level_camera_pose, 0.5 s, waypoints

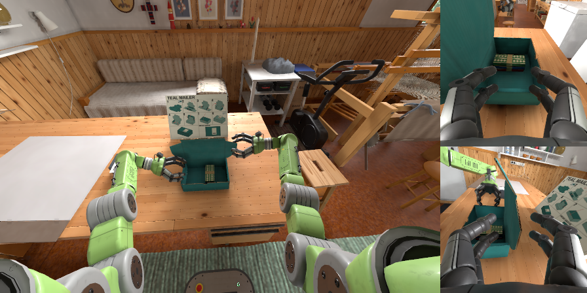R 74 535 542, -97 21 13, 9 -18 98, 57, tips 19 -37 147, 18 37 147, -18 37 147, -18 -37 147. L -194 619 450, 91 40 7, 7 0 -100, 58, tips 19 37 147, 18 -37 147, -18 -36 147, -18 37 146. Base. Head -4 45. Camera 1575, 0 71 71, 100 0 0
R519634385403521513509482598057t500500500i500500500m500500500r500500500 L451655362591540507507500400058t500500500i500500500m500500500r500500500 B500500500 E500500

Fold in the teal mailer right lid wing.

R518650380407531518519500598058m500501500 L452658362591541506506500400059m500491500r500497500
